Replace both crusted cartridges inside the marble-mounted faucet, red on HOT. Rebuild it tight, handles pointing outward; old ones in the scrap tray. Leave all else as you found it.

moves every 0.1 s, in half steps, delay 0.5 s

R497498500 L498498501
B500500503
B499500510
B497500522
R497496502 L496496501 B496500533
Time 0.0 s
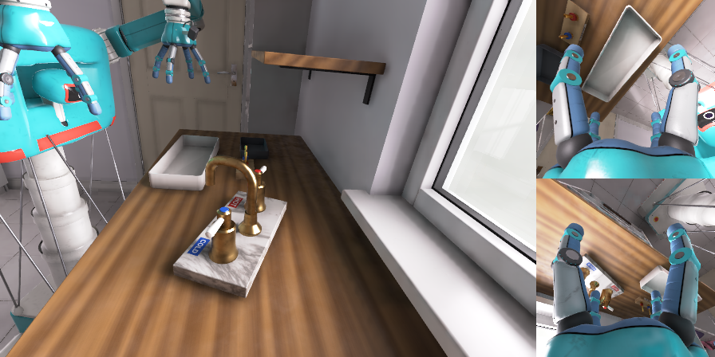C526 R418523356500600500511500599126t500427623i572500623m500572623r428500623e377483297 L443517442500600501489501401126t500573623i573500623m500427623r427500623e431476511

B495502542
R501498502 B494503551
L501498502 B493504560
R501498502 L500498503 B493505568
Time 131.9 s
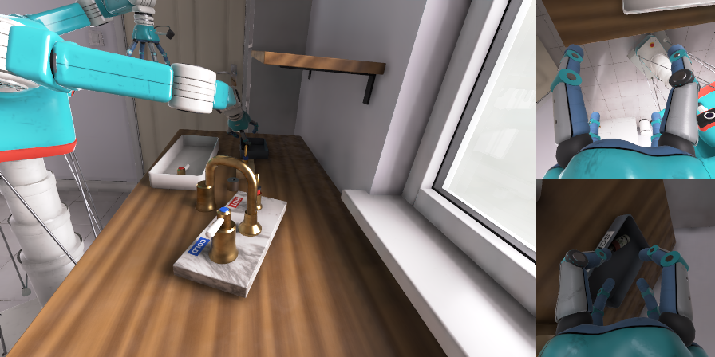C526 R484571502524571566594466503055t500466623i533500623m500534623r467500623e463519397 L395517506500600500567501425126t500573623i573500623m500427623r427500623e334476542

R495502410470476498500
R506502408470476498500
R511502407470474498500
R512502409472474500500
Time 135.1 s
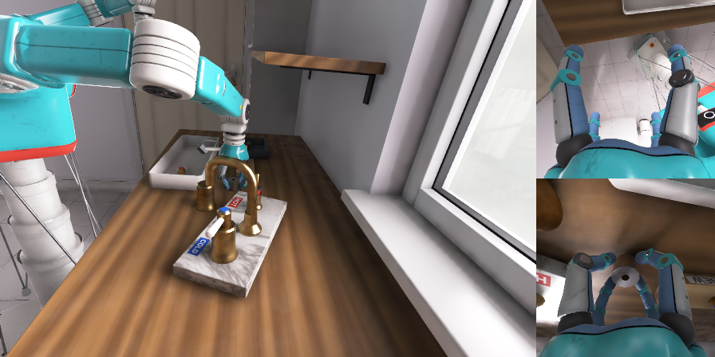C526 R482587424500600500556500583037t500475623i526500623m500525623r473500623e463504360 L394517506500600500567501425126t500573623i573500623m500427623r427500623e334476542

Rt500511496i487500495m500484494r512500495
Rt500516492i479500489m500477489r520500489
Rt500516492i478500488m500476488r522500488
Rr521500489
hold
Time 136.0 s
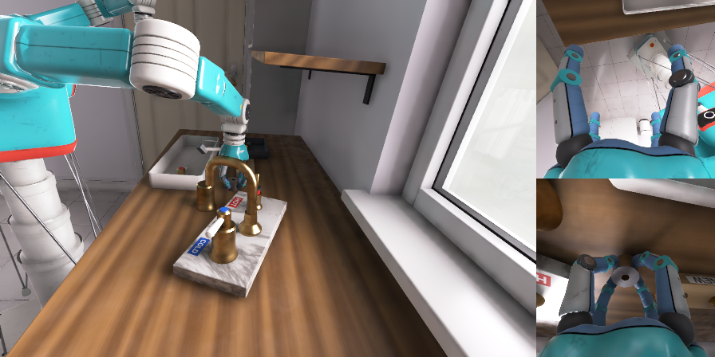C526 R482587424500600500556500583029t500478623i521500622m500521623r478500622e463504360 L395517506500600500567501425126t500573623i573500623m500427623r427500623e334476542

R498428466500496500500e484458464
R499430444500494500500
R500438429500492500500
R498444420500492500500
R499446419500492500500
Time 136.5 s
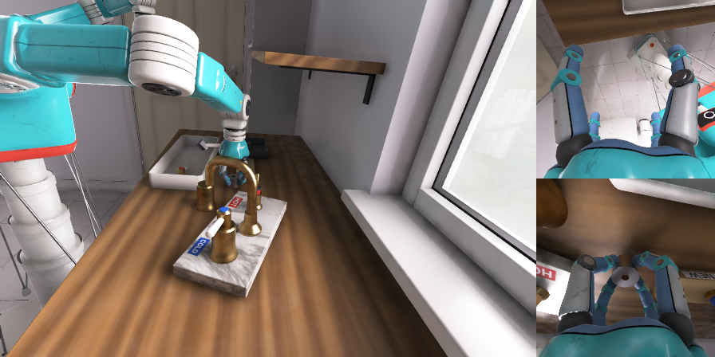C526 R482583424500600500556500583029t500478623i521500622m500521623r478500622e462503359 L395517506500600500567501425126t500573623i573500623m500427623r427500623e334476542

R513446423500490500500
R529444431498490501500
R551446449498490501500
R566456468500490500500
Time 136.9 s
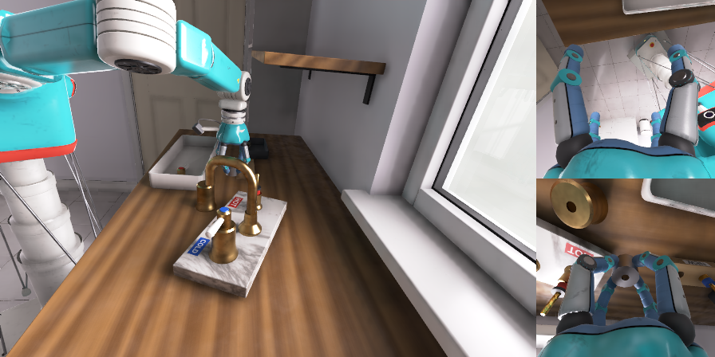C526 R483568411500600500552500586029t500478623i521500622m500521623r478500622e455492344 L395517506500600500567501425126t500573623i573500623m500427623r427500623e334476542

R563486480500492500500
R550514486499494498500
R527532492
R508538497
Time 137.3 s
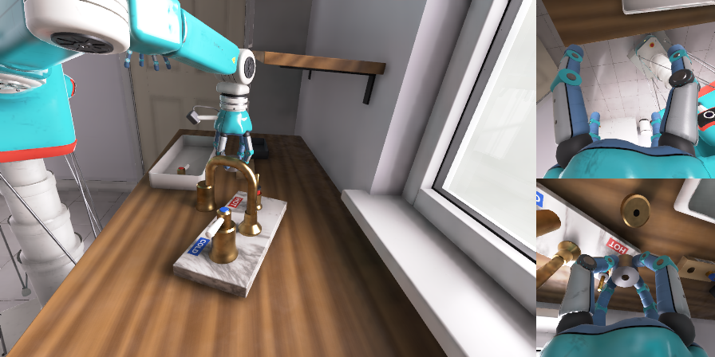C526 R487556395500600500545500589029t500478623i521500622m500521623r478500622e448488335 L394517506500600500567501425126t500573623i573500623m500427623r427500623e334476542

R499538498
R499532498
R500524500
R500516500
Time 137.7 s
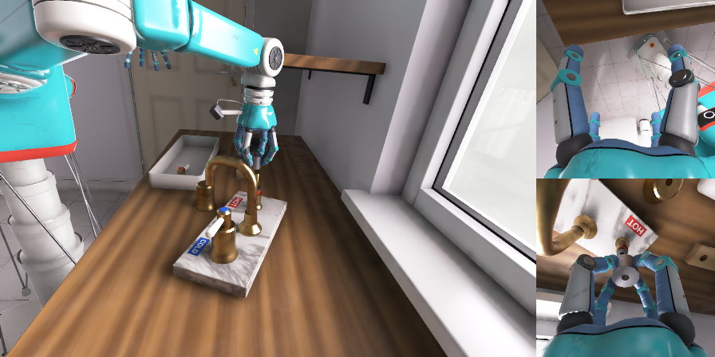C526 R499554391500600500540500591029t500478623i521500622m500521623r478500622e451490338 L395517506500600500567501425126t500573623i573500623m500427623r427500623e334476542

R497506500m500476487r520500490
hold
R499496498
hold
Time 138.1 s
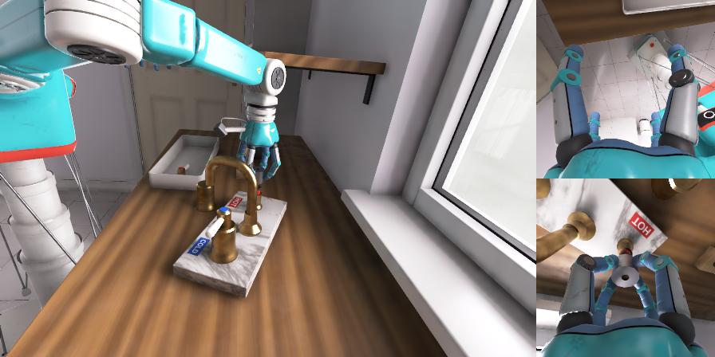C526 R500563391500600500540500592029t500478623i521500622m500521623r478500622e452492339 L394517506500600500567501425126t500573623i573500623m500427623r427500623e334476542

hold
hold
R499510498t500523487i470500481m500467478r530500482
R499524498t500527483i464500474m500462471r535500476
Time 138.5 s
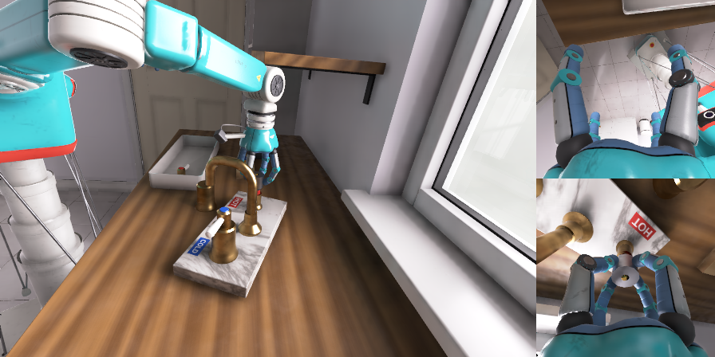C526 R500566391500600500540500591029t500478623i521500622m500521623r478500622e452493339 L394517506500600500567501425126t500573623i573500623m500427623r427500623e334476542

R499526498t500528482i464500473m500461470r536500475e505504506
R499520498e505502506
R499508498e502500503
R499502498500506500500
R499500498500536500500
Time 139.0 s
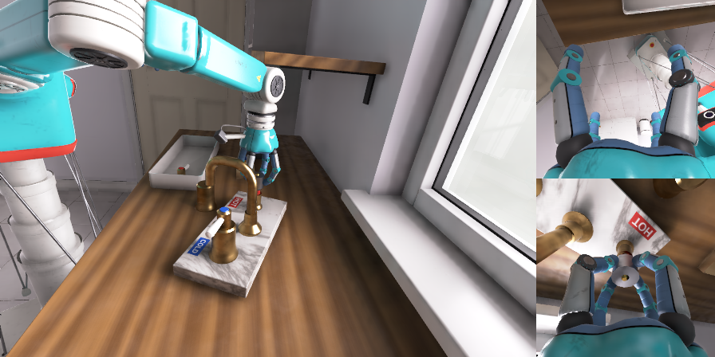C526 R500567391500600500540500591029t500479623i521500622m500521623r478500622e453493339 L394517506500600500567501425126t500573623i573500623m500427623r427500623e334476542

R499498498500570500500
R499498498500592500500
R499500498500604500500
R499498498502610499500
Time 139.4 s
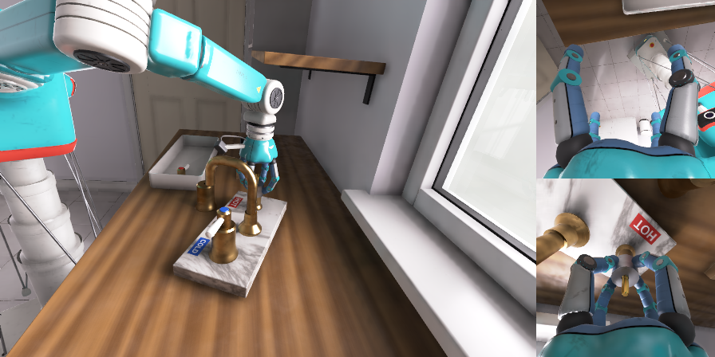C526 R500571391500600500541500591028t500479622i520500622m500520622r479500622e453494340 L394517506500600500567501425126t500573623i573500623m500427623r427500623e334476542

R499498498502610499500
R499498498500610500500e501494504
R499498498501610502500
R499498498502610499500
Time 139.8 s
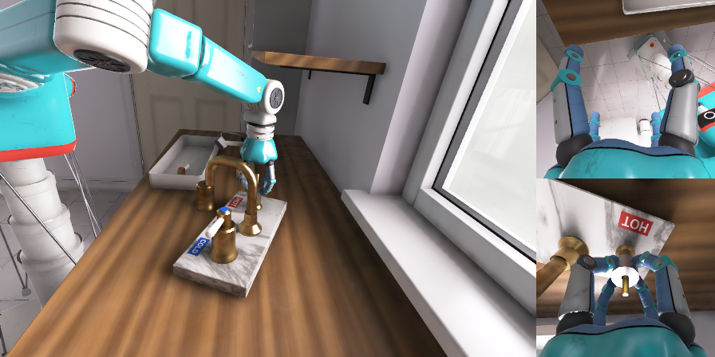C526 R501572391500600500577500564028t500479622i520500622m500520622r479500622e453494340 L394517506500600500567501425126t500573623i573500623m500427623r427500623e334476542

R499498498502610499500
R497498500500610500500
R497498500500610500500
R497498500502610499500e500492503
